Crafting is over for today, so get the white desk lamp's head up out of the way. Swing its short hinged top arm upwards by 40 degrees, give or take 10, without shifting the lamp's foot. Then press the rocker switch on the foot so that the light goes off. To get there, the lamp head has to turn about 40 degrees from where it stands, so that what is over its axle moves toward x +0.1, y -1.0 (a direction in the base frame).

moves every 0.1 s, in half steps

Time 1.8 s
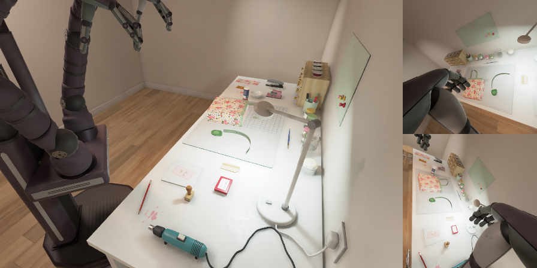C535 R437532400500600500594500534114t515476637i521609641m504609641r487610636l472611618e350543389 L449534488500600500406500466114t515524637i521391641m504391640r487390636l472389618e363544505

R496498502 L496498502
Rt508505502i500504499m500501500
Rt538528503i502518494m500509500r500505499l500501500
Rt565565490i503529487m500533495r498518496l497506496
Rt558595465i505538476m500541490r497533489l494513491
Rt513603448i503524483m500543478r495539480l490521483
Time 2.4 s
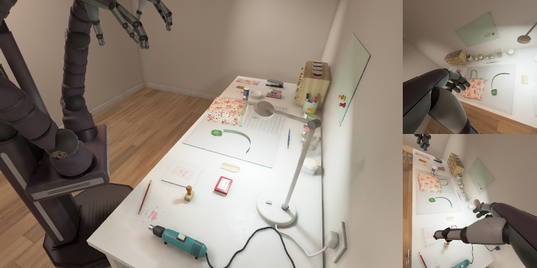C535 R437532400500600500594500534085t585542626i525642626m504643636r486632631l469615616e350543389 L449533488500600500406500466114t515524637i521391641m504391641r487390636l472389618e363544505

Rt481574458i502512490m500525483l490520481
Rt475537479i501508492m500510491r498512490l494509491
Rt484511496i501504496m500498502r499505495l497504496
Rt493497507i502492508m500460523r501488510l499498501
Rt491488514i503480517m501394514r504426526l502468516
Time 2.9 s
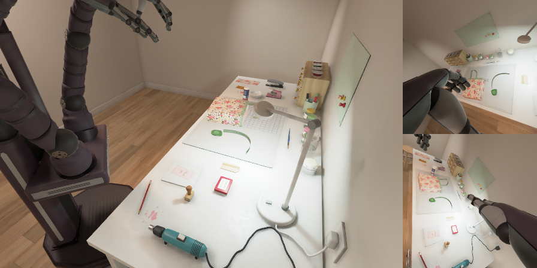C535 R437532400500600500594500534025t564614587i527655615m504654630r482655616l460630604e350543389 L449533488500600500406500466114t515524637i521391641m504391640r487390636l472389618e363544505

Rt483481517i500471522m502375457r508378490l512416506
Rt473481513i500475516m501420424r508398435l517406460
Rt475490506i501485508m501479442r504456426l514445437
Rt485492500i501491505l505489454
Rt496491495m500501495l502502484
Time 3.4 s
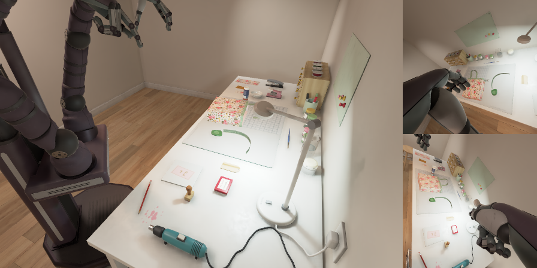C535 R437532400500600500594500534000t532597608i529622639m506531569r491529563l478529561e350543389 L449533488500600500406500466114t515524637i521391641m504391640r487390636l472389618e363544505

Rt502492498r500501498l501502495
R504502500502498499500t500496499i501500500
R514506497504496498500t500498500i501502499
R536516491510490497500t500499500
R561528483517482498500i500500499
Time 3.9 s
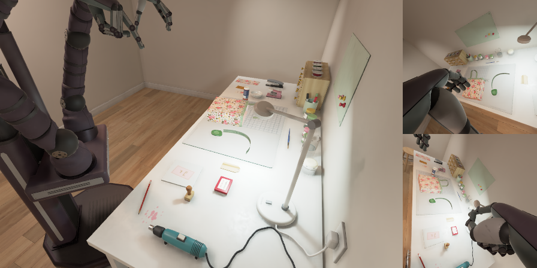C535 R439533399501600502593499536000t535589605i530621640m505531568r491530561l479531556e351543389 L449533488500600500406500466114t515524637i521391641m504391640r487390636l472389618e363544505

R586542474524476494500
R604554470528472493500i500498500
R612562470529474487500
R616568472529476483500
R615574475528480479500i500499500
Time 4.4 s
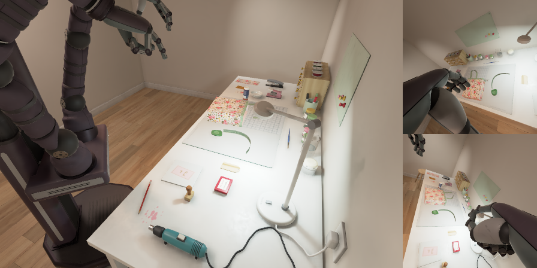C535 R459544395503598520585487550000t535589605i530618640m505531568r491530561l479531556e363543387 L449534488500600500406500466114t515524637i521391641m504391641r487390636l472389618e363544505

R613578476527484477500
R610582478523490475500
R606584479522494473500
R604586483521498471500
R601588487519500468500
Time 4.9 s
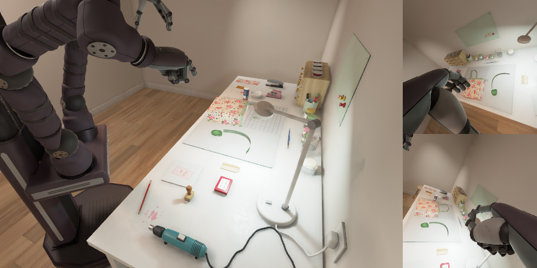C535 R482560391517592536577465553000t535589605i530617640m505531568r491530561l479531556e375544388 L449533488500600500406500466114t515524637i521391641m504391641r487390636l472389618e363544505

R597590488517504467500
R594590490517508467500
R588588493517510467500
R584584493514512466500
R579582496512514467500
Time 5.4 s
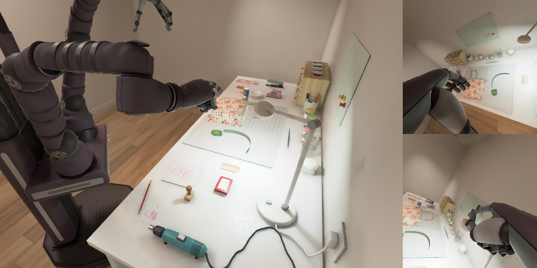C535 R500575390535582545570445546000t535589605i530618640m505531568r491530561l479531556e385546389 L449533488500600500406500466114t515524637i521391641m504391640r487390636l472389618e363544505

R573578499512516467500
R569576499510516468500
R565572500511518469500
R564568501510518470500
R560566503510518470500
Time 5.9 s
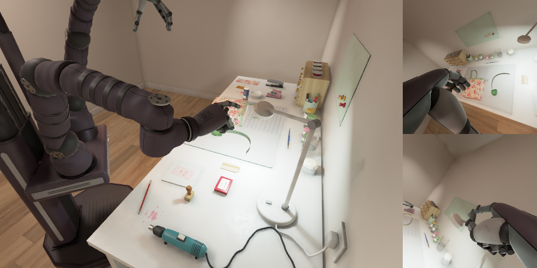C535 R516590389556569546560428535000t535589605i530618640m505531568r491530561l479531556e394549389 L449533488500600500406500466114t515524637i521391641m504391640r487390636l472389618e363544505

R561564505510518470500
R559564506510518470500
R562562507510518468500
R563564508510518468500
R564562510510518468500
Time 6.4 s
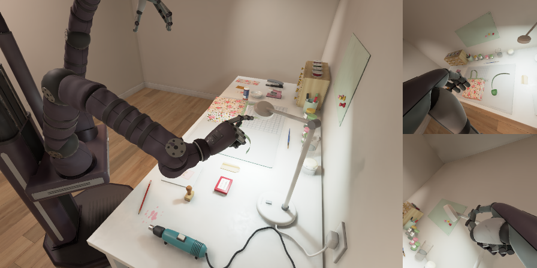C535 R531604390575551542546414523000t535589605i530618640m505531568r491530561l479531556e406556387 L449533488500600500406500466114t515524637i521391641m504391641r487390636l472389618e363544505

R565558514510516468500
R558548513510514470500
R548536514508510476500
R531520511505506484500
R515508508
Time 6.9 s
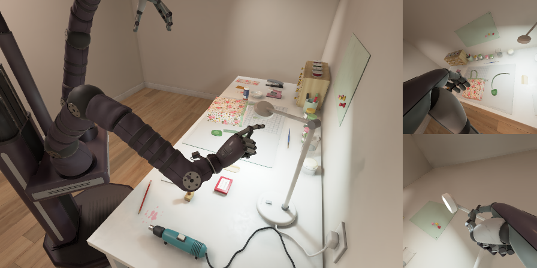C535 R543612392586535537532406514000t535589605i530617640m505531568r491530561l479531556e419567386 L450533488500600500406500466114t515524637i521391641m504391641r487390636l472389618e363544505

hold
R499500503
hold
hold
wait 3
R495494503
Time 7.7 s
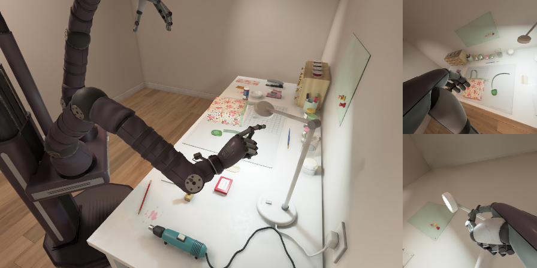C535 R544613393587533537530406513000t535589605i530618640m505531568r491530561l479531556e420568386 L449533488500600500406500466114t515524637i521391641m504391641r487390636l472389618e363544505

hold
hold
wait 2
R507496505
R521494510500498500500
R540494518
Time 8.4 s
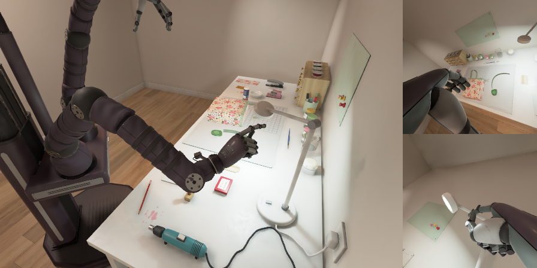C535 R545612393587533537530406513000t535589605i530618640m505531568r491530561l479531556e420568387 L449533488500600500406500466114t515524637i521391641m504391641r487390636l472389618e363544505

R555492524
R565494530502498499500
R566492532
R560490530
R547486526
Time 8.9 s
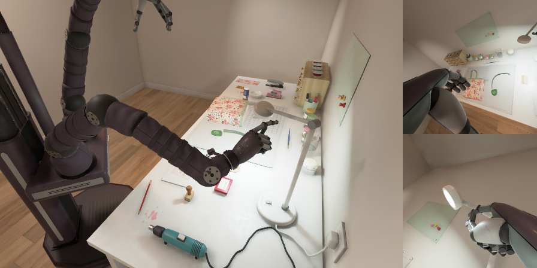C535 R556612398586533539530406513000t535589605i530618640m505531568r491530561l479531556e427575389 L450533488500600500406500466114t515524637i521391641m504391640r487390636l472389618e363544505

R531480520
R516472514
R505468511
R498466510
R496462509
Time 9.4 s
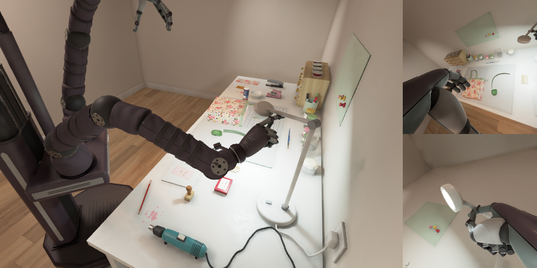C535 R561607401586533539530406513000t535589605i529615641m505531568r491530561l479531556e429576391 L449533488500600500406500466114t515524637i521391641m504391640r487390636l472389618e363544505

R494454510
R494448510i500504499
R495446507i500505498
R496448505i501507498 L496500502
R496446502i501508497
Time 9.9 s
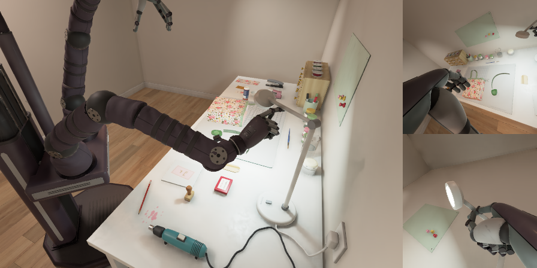C535 R561600402586533539530406513000t535589605i528612642m505531568r491530561l479531556e426572391 L449533488500600500406500466114t515524637i521391641m504391641r487390636l472389618e363544505

R497446499i501509497
R499448498i501509497
R500448496i502509496
R501450493i502508496
R502454490
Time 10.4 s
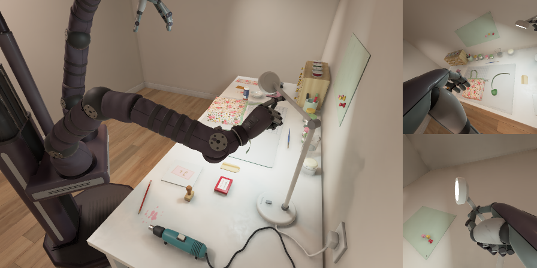C535 R561591401586533539530406513000t535589605i530617641m505531568r491530561l479531556e424569392 L450534488500600500406500466114t515524637i521391641m504391640r487390636l472389618e363544505

R502462490
R501472493
Ri500506498
R497490499i499505498
hold
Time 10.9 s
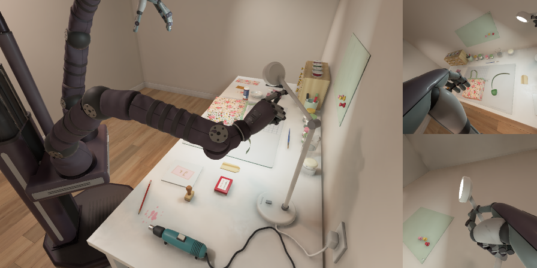C535 R562585400586533539530406513000t535589605i531619640m505531568r491530561l479531556e424569392 L450534488500600500406500466114t515524637i521391641m504391641r487390636l472389618e363544505

R496494500500500500500
hold
hold
R487500497499500503500i499504498
R479508490497502508500
R470530481495502516500
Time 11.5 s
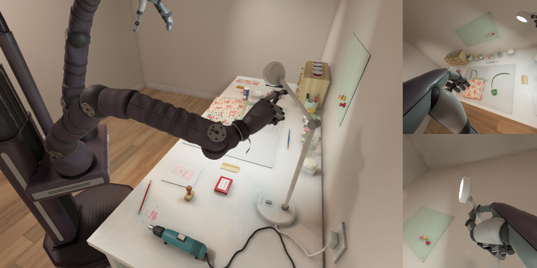C535 R560586399586535538532406514000t535589605i530622638m505531568r491530561l479531556e423568392 L450534488500600500406500466114t515524637i521391641m504391641r487390636l472389618e363544505

R468558473491504527500i499501500
R476588470489504535500i500497501
R484604468485504541500i500496502
R490608467484506544500i500497501e514506520
R493608468483506547500i500498501
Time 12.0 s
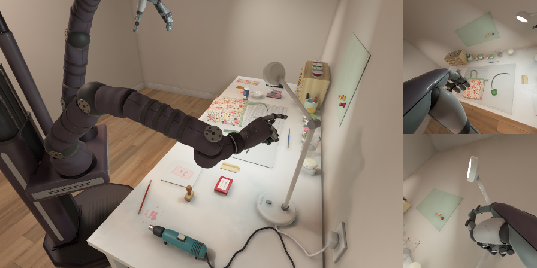C535 R556605392575558532554418520000t535589605i529618640m505531568r491530561l479531556e421566393 L450534488500600500406500466114t515524637i521391641m504391640r487390636l472389618e363544505

R493602468483508547500 L496498502
R493600468482508548500
R492594466482508548500
R489594465482508548500
R488590468482508545500
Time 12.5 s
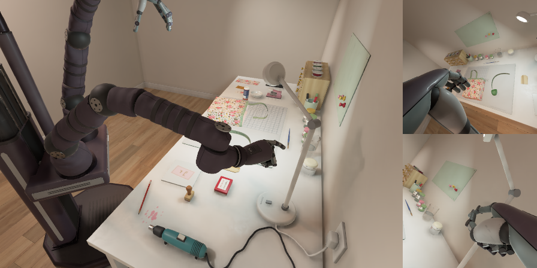C535 R554627385554582522578442525000t535589605i529617640m505531568r491530561l479531556e427570398 L450534488500600500406500466114t515524637i521391641m504391640r487390636l472389618e363544505

R485590467482510545500
R484592468482510545500
R484594468481510546500
R483598471482508543500
R484600472484508539500
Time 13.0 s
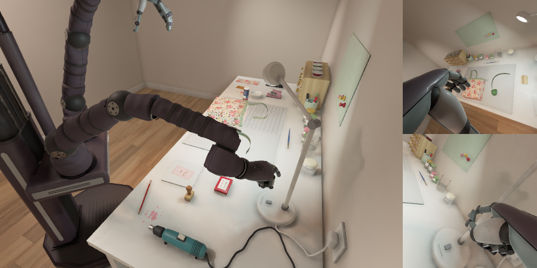C535 R550646378527596509592471525000t535589605i529617640m505531568r491530561l479531556e435578405 L450534488500600500406500466114t515524637i521391641m504391641r487390636l472389618e363544505

R485598479488506533500e540566522
R486590482490506525500e535560516
R490572489e526546511
R493552495
R496530497497500504500
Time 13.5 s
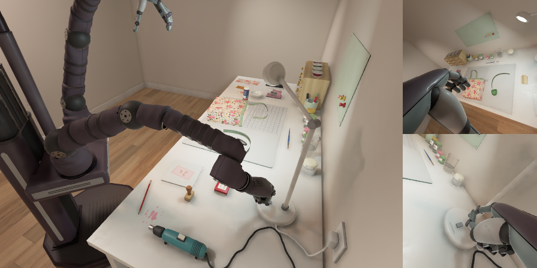C535 R548662375514599504596485523000t535589605i529617640m505531568r491530561l479531556e441588408 L450534488500600500406500466114t515524637i521391641m504391640r487390636l472389618e363544505

hold
hold
hold
hold
R496500502
R496504502
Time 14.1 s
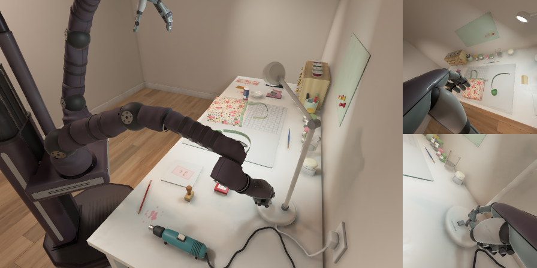C535 R548664375513599503596487523000t535589605i529617640m505531568r491530561l479531556e441589408 L450534488500600500406500466114t515524637i521391641m504391640r487390636l472389618e363544505

R496508500
R497510499
R497512499
R496512502
R496512502
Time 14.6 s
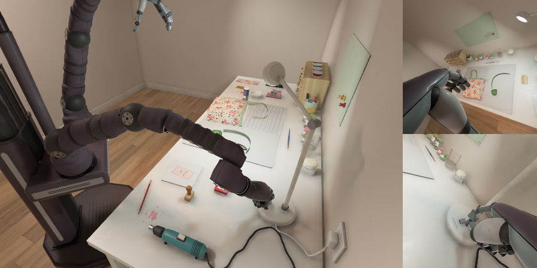C535 R547667375513599503596487523000t535589605i529617640m505531568r491530561l479531556e442590408 L450534488500600500406500466114t515524637i521391641m504391641r487390636l472389618e363544505

R496514502
R496514502
R496514502
R498512501
R497512499
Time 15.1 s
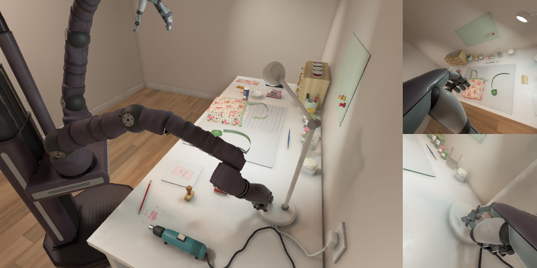C535 R547669375513599503596487524000t535589605i529617640m505531568r491530561l479531556e442591407 L450534488500600500406500466114t515524637i521391641m504391641r487390636l472389618e363544505

R497512499
R498514501
R498514501
R496514502
R496514502
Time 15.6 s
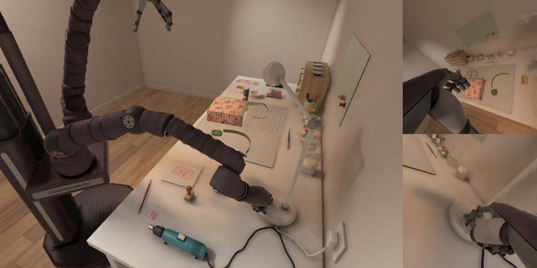C535 R547672374513599503596486523000t535589605i529618640m505531568r491530561l479531556e442592407 L449533488500600500406500466114t515524637i521391641m504391641r487390636l472389618e363544505

R496514502500500500500i501499500
R498496501
Ri501497501
hold
Ri500497502
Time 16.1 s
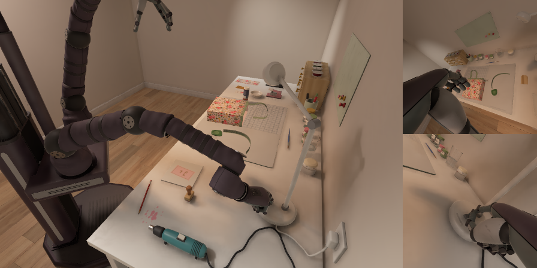C535 R548673374514599504596485523000t535589605i530619640m505531568r491530561l479531556e442592406 L450534488500600500406500466114t515524637i521391641m504391640r487390636l472389618e363544505

hold
R496498502i500497501
R496498502i501498501
R496486502i501498501
R496470502i500497501
R495436503i500499500
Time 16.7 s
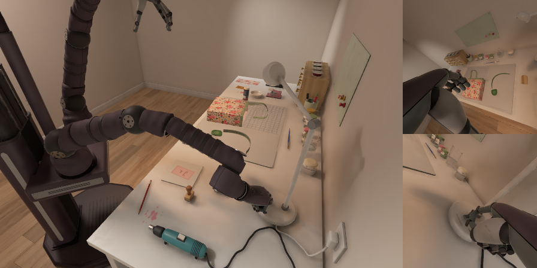C535 R547671375514599504596486523000t535589605i530616641m505531568r491530561l479531556e442592407 L450534488500600500406500466114t515524637i521391641m504391641r487390636l472389618e363544505

R490404503i500500499
R467386506i500501499
R440384510i500501500
R407400516i500501500e430382529
R385420521
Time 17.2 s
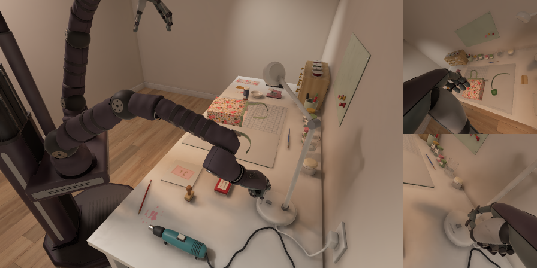C535 R542654375514599503596486523000t535589605i530617640m505531568r491530561l479531556e434576410 L450534488500600500406500466114t515524637i521391641m504391640r487390636l472389618e363544505

R372442522
R371456521
R391468520
R418478515
R449486510
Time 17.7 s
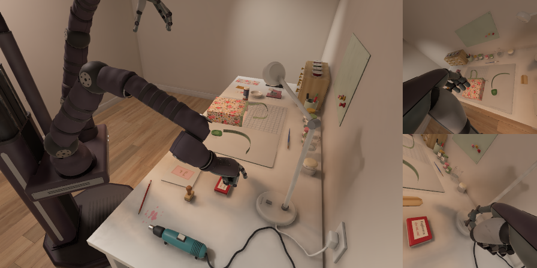C535 R518643380514599504596485523000t535589605i530617640m505531568r491530561l479531556e416556412 L449534488500600500406500466114t515524637i521391641m504391640r487390636l472389618e363544505

hold
hold
hold
hold
hold
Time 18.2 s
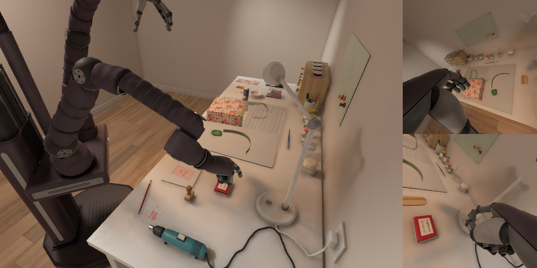C535 R515643380513599504596486523000t535589605i530617640m505531568r491530561l479531556e414554411 L450534488500600500406500466114t515524637i521391641m504391641r487390636l472389618e363544505

hold
hold
hold
hold
hold
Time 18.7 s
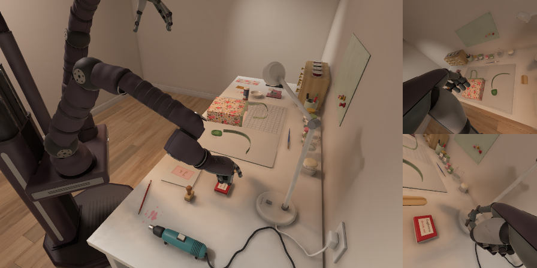C535 R515643380513599504596486523000t535589605i530617640m505531568r491530561l479531556e414554411 L450534488500600500406500466114t515524637i521391641m504391641r487390636l472389618e363544505

done
